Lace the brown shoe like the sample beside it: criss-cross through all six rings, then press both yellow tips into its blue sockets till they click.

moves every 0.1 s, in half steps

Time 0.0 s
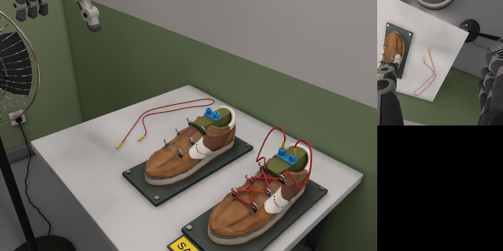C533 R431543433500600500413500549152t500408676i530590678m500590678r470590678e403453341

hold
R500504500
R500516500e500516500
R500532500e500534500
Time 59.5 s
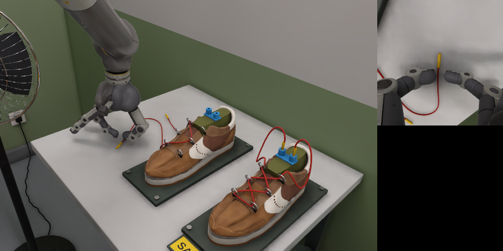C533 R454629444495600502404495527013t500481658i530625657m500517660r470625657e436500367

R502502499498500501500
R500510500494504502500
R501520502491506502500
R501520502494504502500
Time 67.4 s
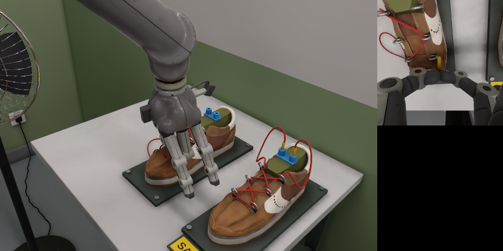C533 R491609401503598518551514415000t500488658i530614665m500507661r470615665e420484349

R469520508512498506500
R485512504
hold
hold
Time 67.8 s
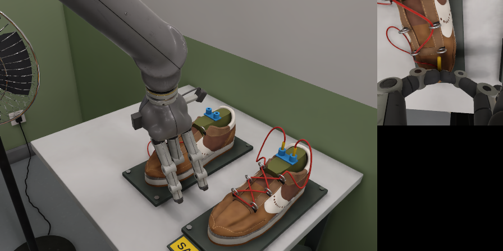C533 R487612403500597523551519416000t500488658i530614665m500507661r470615665e420483347

hold
R500508500
R500516500
R502518499
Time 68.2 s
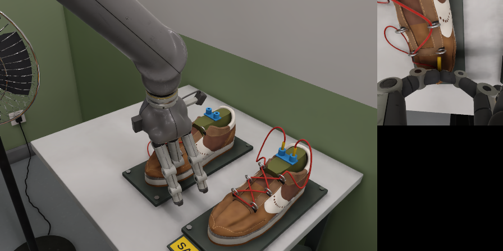C533 R487614403500597523552519417000t500488658i530614665m500507661r470615665e421484348

R502516499
R506508501
R508500504
R510498507
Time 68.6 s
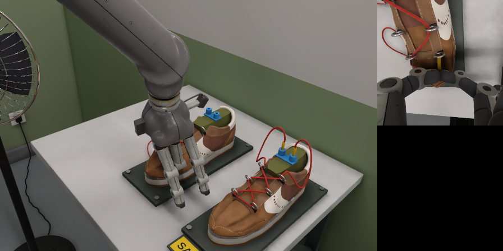C533 R489616403500597523552520417000t500488658i530614665m500507661r470615665e422485349

R510498507502502499500
R512498509506508498500
R513498510509512496500
R513498510509512496500
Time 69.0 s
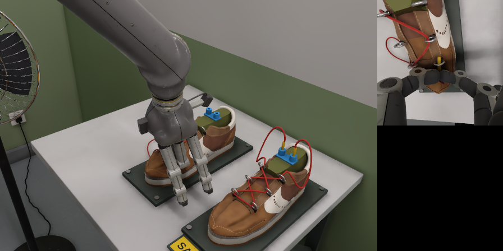C533 R491615405504596527547522414000t500488658i530614665m500507661r470615665e423485349

R512498509508510497500
R506500505506506498500
R501500502
hold
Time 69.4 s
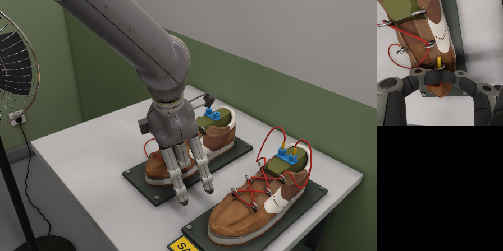C533 R493615406506595530544525414000t500488658i530614665m500507661r470615665e423485349

hold
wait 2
Rt500503498i500501499m500494497r500501499
Rt500500499i500504497m500499498r500504497
Rt500494500i500508494m500507499r500508494
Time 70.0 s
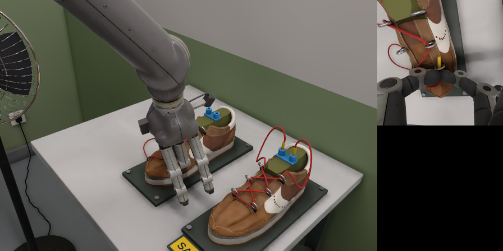C533 R493615406506595530544525414000t500488658i530616663m500508661r470617663e423485349

Rt500492499i500508494m500511499r500509493
Rt500492501i500507495
Rt500495500
hold
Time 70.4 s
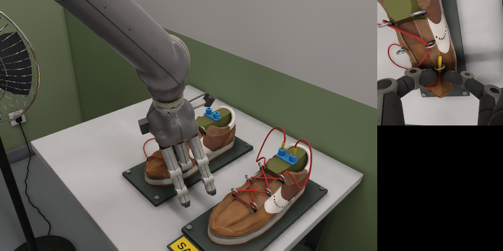C533 R493615406506595530544525414014t500481658i530625657m500518660r470624657e423485349

hold
R502496499
R504488499
R511482502503496500500
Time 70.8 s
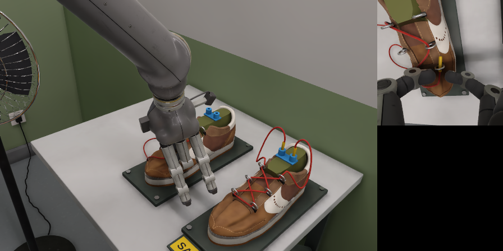C533 R493613406506595531544525414015t500480658i530625657m500518660r470624657e423485348

R526482508508490501500
R534488512508490501500
R523494508506494501500
hold
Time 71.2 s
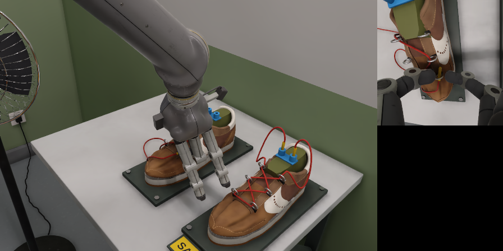C533 R499611408503594535549529418015t500480658i530625657m500518660r470624657e427486348

hold
hold
R501504502503492510500t500501500m500498500
R503506500505484524500
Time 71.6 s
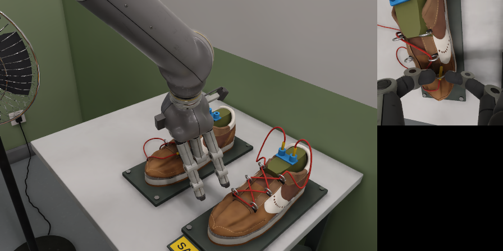C533 R498611408497593537551533420014t500480658i530625657m500518660r470624657e429487348

R509508498507480527500
R507508500507480527500
R504506499507482527500
R506508501509484526500
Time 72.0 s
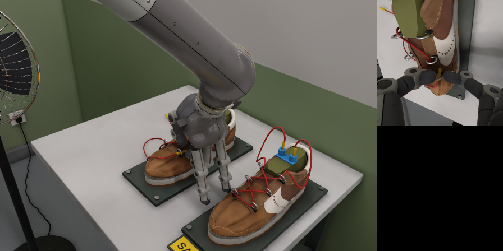C533 R499613408473588539553548430012t500481658i530625657m500516660r470624657e442494350

R501510502506488518500
R496512505502494509500
hold
hold
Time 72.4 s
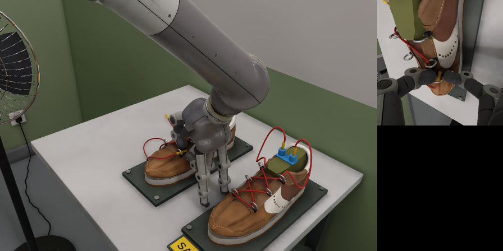C533 R499615409466585540553552433012t500481658i530625657m500516660r470624657e448499351

Rt500504500m500496500
Rm500495500
Rt500504500m500495500
R500502500t500504500m500495500
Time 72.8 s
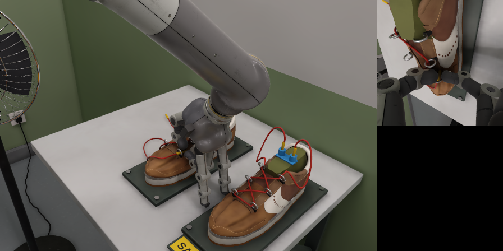C533 R499615409466585540553552433004t500485658i530625657m500512660r470624657e448498351

Rt500504500m500495500
Rm500495500
Rt500501499m500497498
Rt500506496i500496503m500489493r500497503
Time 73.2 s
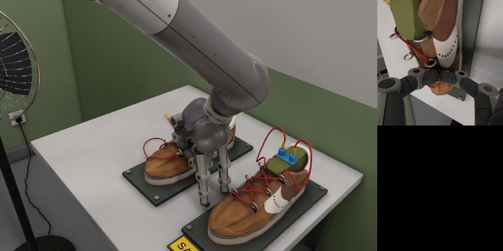C533 R499614409466585540553552433000t500486658i530625657m500508660r470624657e448498350

Rt500512492i500493506m500482487r500493506
Rt500514491i500493506m500479485r500493506
Rt500515491i500492506m500478485r500492506
Ri500492506r500492506
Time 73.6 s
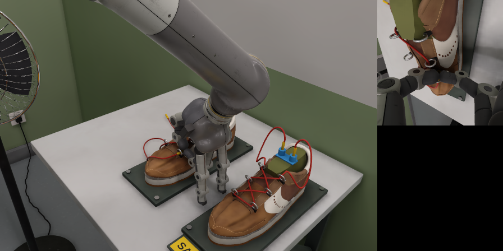C533 R499614409466585540553552433000t500486658i530616664m500508659r470616664e448498350

Ri500492506r500492506
Ri500492505r500492505
Ri500492505r500492505
Ri500492505r500493504
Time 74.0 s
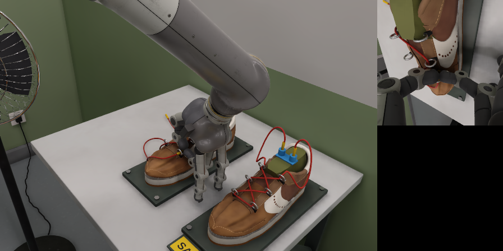C533 R499614409466585540553552433000t500486658i530606671m500508660r470606671e448498350

R501500502501500494500i500492504r500493504
R504496502502500486500
R504494505504502475500t500515490i500496502r500494503
R501492504505502466500t500512492i500494502m500482488r500495502
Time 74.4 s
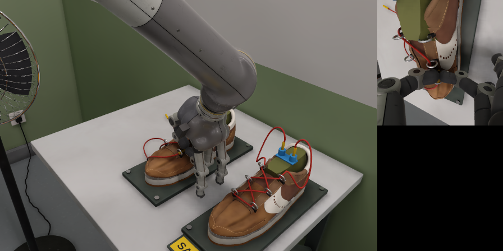C533 R500614410479588542559546434000t500486658i530599674m500508660r470600674e443495349

R498490504504502465500t500509494i500494503m500487492r500495502
R499490506504502465500t500511493i500495502m500484490r500496502
R500492507504504465500t500512492m500482489r500497501
R499492506505504464500t500511493m500484490r500497501
